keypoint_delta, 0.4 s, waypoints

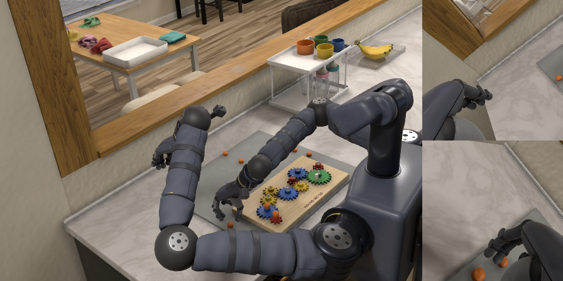R -45 1060 1272, 0 100 0, -94 0 33, 35, tips 15 22 125, 24 72 126, 6 71 126, -10 40 66, -22 39 59. L -159 789 1158, 0 100 0, 72 0 -69, 96, tips 15 12 123, 21 -106 124, 4 -106 125, -13 -107 122, -28 -104 102. Base. Camera 1109, -5 52 85, 100 10 0

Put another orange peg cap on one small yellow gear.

R500513500487500505512500496t500506500i499493500m500493500r500500500l500500500 L500500500 B500500500
